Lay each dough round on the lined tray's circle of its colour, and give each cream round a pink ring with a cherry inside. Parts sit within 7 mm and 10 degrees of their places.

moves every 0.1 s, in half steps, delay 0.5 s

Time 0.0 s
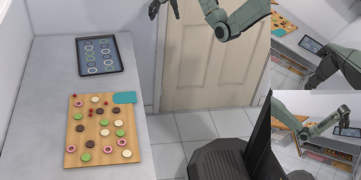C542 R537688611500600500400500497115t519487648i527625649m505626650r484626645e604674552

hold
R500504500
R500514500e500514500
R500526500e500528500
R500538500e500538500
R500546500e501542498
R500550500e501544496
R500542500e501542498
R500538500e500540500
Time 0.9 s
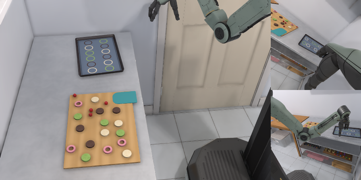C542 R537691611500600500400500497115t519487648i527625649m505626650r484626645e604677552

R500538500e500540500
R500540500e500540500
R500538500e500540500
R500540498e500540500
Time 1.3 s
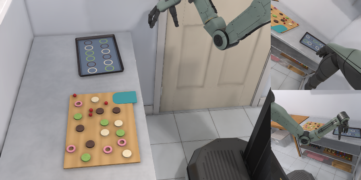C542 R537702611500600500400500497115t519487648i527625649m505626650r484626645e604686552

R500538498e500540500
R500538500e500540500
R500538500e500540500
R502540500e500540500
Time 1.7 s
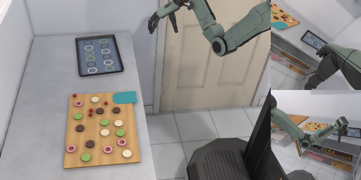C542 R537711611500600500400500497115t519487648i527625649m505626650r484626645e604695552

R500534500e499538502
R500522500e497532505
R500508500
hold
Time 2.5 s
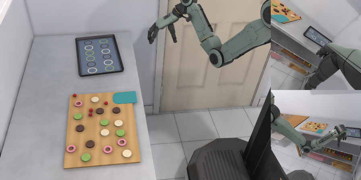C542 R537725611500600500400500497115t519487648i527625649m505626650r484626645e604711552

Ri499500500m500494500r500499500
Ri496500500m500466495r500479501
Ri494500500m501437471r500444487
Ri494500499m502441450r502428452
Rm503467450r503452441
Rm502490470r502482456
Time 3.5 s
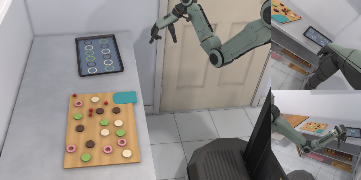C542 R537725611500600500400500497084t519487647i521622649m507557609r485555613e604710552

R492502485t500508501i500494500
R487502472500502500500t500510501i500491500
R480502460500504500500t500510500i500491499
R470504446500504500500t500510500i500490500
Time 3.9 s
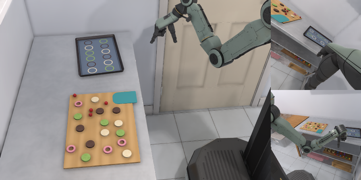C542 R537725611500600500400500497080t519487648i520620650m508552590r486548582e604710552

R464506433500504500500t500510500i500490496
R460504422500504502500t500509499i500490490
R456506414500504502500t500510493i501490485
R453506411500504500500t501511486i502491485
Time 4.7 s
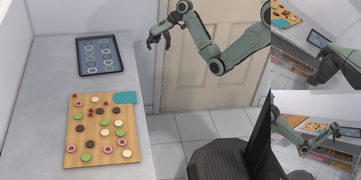C542 R526726591499600500400499501045t520510648i520596642m508553590r486548580e602717538

R453506411t500499499m500499500r500501500
R453508411498504500500t500499500i500500499m500500501
R453508413499504502500t500501499i500499500m500500499r500500499
R455508412500504502500t500501498m500501500r501500500
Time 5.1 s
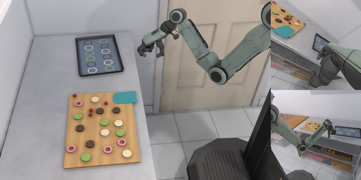C542 R516728570500600500400500504031t521521632i522590631m508553590r486548580e600720527

R455506410t500501500i500499500
R453506411498504500500t500501499i500499500m500500499r500500499
R453508413499504502500i500501500m500500501r499500500
R453510413500504502500i500501500
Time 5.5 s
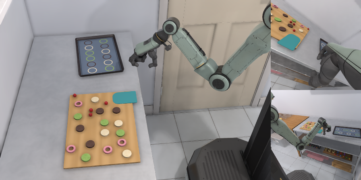C542 R507729553499600500400499507030t521522631i522589630m508552590r486549580e599721521

R453508411m500500501r500500501
R453508411499504502500
R454510415499504502500
R460510423500504500500
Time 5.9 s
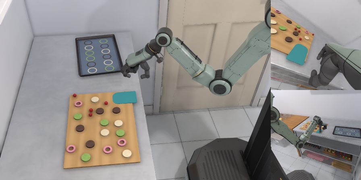C542 R495731530499600500401499511028t521523630i522588630m508553589r487549579e595721512

R464508433
R472510447499502502500
R480508462499504502500
R487506474
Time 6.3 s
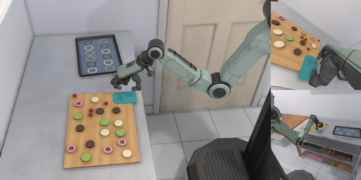C542 R484733510498600500401498514028t521524629i522589630m508553590r486549580e590719504

R494508485
hold
hold
R500500500
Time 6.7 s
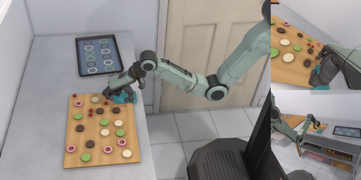C542 R477735496498600501401498516028t521524629i522589630m508553590r486549580e585717499

hold
hold
R501500498
R503500497 B501500498
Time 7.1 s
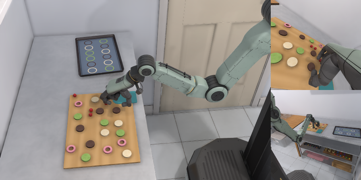C542 R476737493498600500401498517028t521524629i522589630m508553590r486549580e585717499

R505500497 B503500496
R507500496 B504500494
R508500492500498500500 B505500492
R513500486 B506500490
R516500482500496500500 B507500489
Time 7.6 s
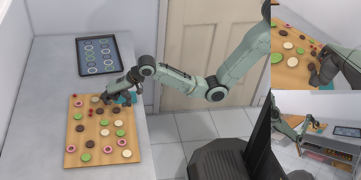C542 R476737493498600500401498517028t521524629i522589630m508553590r486549580e585717499

R517500477 B508500488
R518500475500496500500 B509500487
R520500472500494500500 B510500485
R521500468500494500500 B511500484
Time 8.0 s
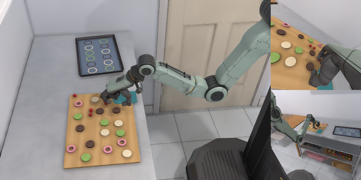C542 R476737495498600500402498519028t521524629i522589630m508553590r486549580e585718500

R524500465500494498500 B512500483
R526500463500494498500 B512500482
R527500460500494500500 B513500480
R528500458500494500500 B514500479
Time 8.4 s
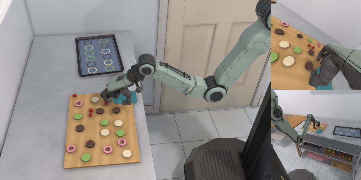C542 R476736497497600501402497519028t521524629i522589630m508553590r486549580e584719501

R530500455500492498500 B514500479
R529500451500492500500 B514500478
R532502448500492500500 B515500477
R532500447500490498500 B516500477
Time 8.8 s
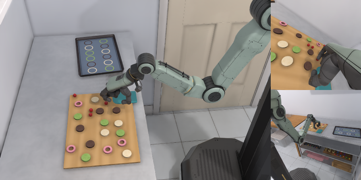C542 R476736498497600501402497520028t521524629i522589630m508553590r486549580e583721502

R532500447498490499500 B516500477
R532502447498492500500 B516500476
R532500447500492500500 B516500476
R533500444500490498500 B516500476
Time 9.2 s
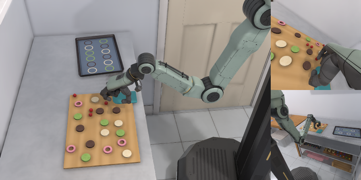C542 R476737499497600501402497521028t521524629i522589630m508553590r486549580e582723504

R533500442500490498500 B516500476
R533500444500490500500 B516499476
R531500445498490500500 B516499476
R531500445498490499500 B515500478
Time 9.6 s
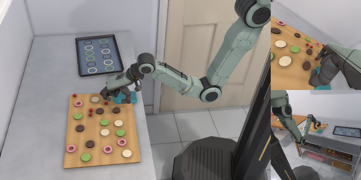C542 R475737499497600501402497521028t521524629i522589630m508553590r486549580e580724506

R531500443500490498500 B515500479
R529498443500492500500 B514500478
R528500448500492500500 B514500479
R529502451500490498500 B513500480
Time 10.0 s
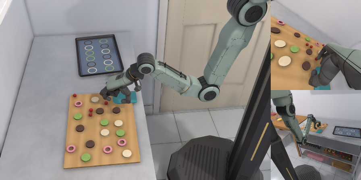C542 R475736499497600501402497521028t521524629i522589630m508553590r486549580e579726510

R527500452498492499500 B513500481
R523500453498492500500 B512500482
R524500455500492500500 B511500484
R523500459500492498500 B510500485
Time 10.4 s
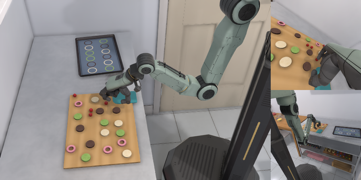C542 R475737498497600501402497521028t521524629i522589630m508553590r486549580e577726513

R519500462498494499500 B510500486
R518500466498494500500 B509500488
R515500469500494500500 B507500489
R513500472500494500500 B506500491
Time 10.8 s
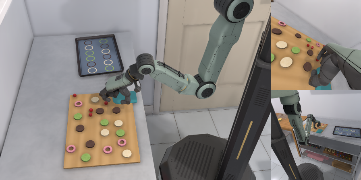C542 R475737497497600501402497520028t521524629i522589630m508553590r486549580e576727516

R512498474 B505500492
R511500479500496498500 B504500494
R508500483500496498500 B503500496
R505500486 B502500497
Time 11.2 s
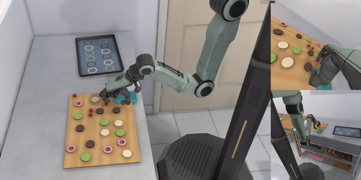C542 R475737496497600501402497520028t521524629i522589630m508553590r486549580e575727518

R502500491500498500500
R500500494
R500500494500498500500
hold
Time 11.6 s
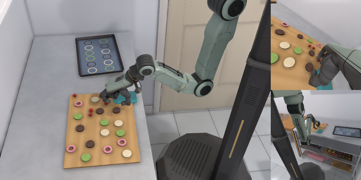C542 R475737495498600501402498518028t521524629i522589630m508553590r486549580e574727519

R501500498
hold
hold
R500520498
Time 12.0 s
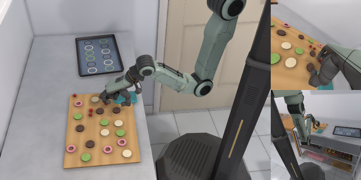C542 R475737494498600501402498517028t521524629i522589630m508553590r486549580e574727519

R499538496500502500500
R501536496
R501528498
R500522500
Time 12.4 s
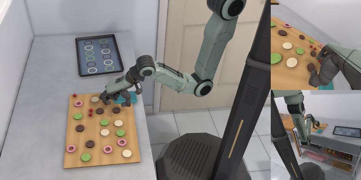C542 R475737493498600501402498517028t521524629i522589630m508553590r486549580e574727519

R500516500
R500508500
Rt501500500
Ri500499500
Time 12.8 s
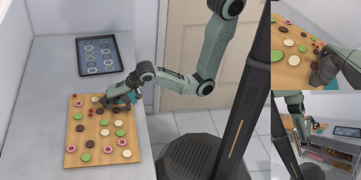C542 R475744493498600501402498518028t521524629i522589630m508553590r486549580e577728520

hold
Rt501502500
Rt501505500i501495500
hold
R500506500500500500500t500504501
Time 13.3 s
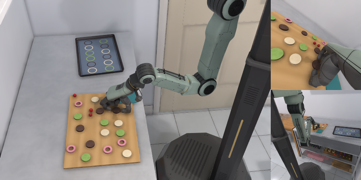C542 R475746493498600501402498518028t522524628i522589630m508553590r486549580e578728521

Ri500496501
Rt500503501i500496501
Ri500496500
Rt500503500i500495500
Rt500499500i500499500
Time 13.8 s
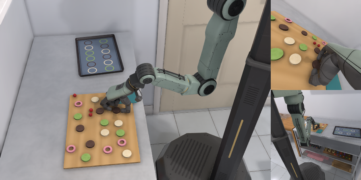C542 R475746493498600501402498518022t522527628i523585630m508553590r486549580e578728521

Rt501500500m500500498r500500498
Rt500501500i500499500m500500497r500500497
Rm500500496r500500497
Rr500500498
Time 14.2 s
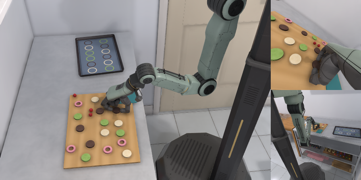C542 R475746492498600500402498518019t522529629i523581630m508553590r486549580e578728521

hold
hold
R500500500
R500494500
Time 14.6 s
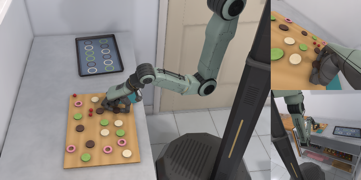C542 R475746493498600500402498518018t522530628i523580630m508553587r486549577e578728521

R499484502t500501500m500500499r500500499
R499474504i500498500
R496468516500502500500
R489464530500504500500
R482470550
R476478570500504500500
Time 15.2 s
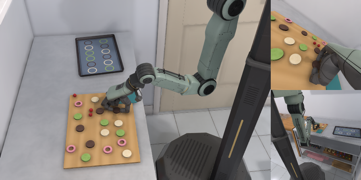C542 R475745493498600501402498518017t522530629i523580630m508553585r486549576e577728520

R472488585500504500500
R469496597500504500500
R467500599502504500500
R467500599502504500500
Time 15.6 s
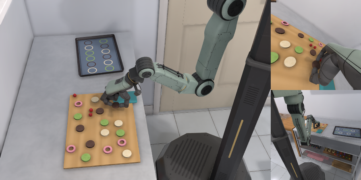C542 R473738497497600500402497520017t522531629i523580631m508553585r486549575e573727520

R467500599502504501500
R467498599500504502500
R469500599500506502500
R467500599
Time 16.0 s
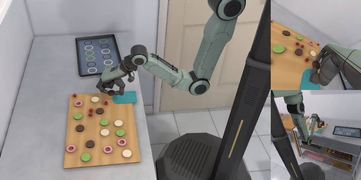C542 R467735517498600500403498522016t522531629i523580631m508553585r486549575e569727522

R467500599502504500500
R467500599502504500500
R467500597502504501500
R469500599500506502500
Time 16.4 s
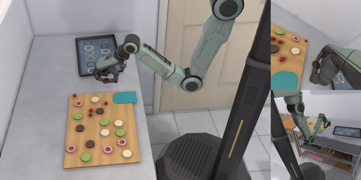C542 R459735540498600500403498525016t522531629i523579631m508553585r486549575e561725527

R469500599
R467500599502504501500
R467500599502504501500
R467498597502504500500
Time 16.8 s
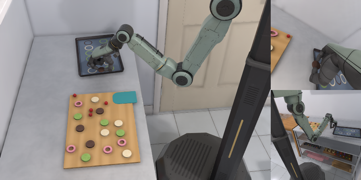C542 R452736562498600500404498528016t522531629i523579631m508553585r486549575e552722535

R467498597502506500500
R467500597
R467500597500504502500
R467500597500506502500
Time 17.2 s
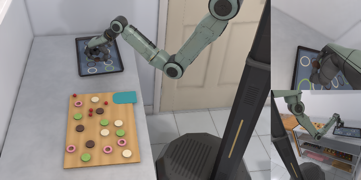C542 R444736585498600500405498531016t522531629i523579631m508553585r486549575e543716546

R465500598
R466500595502504501500
R470504586
R475512570502504501500
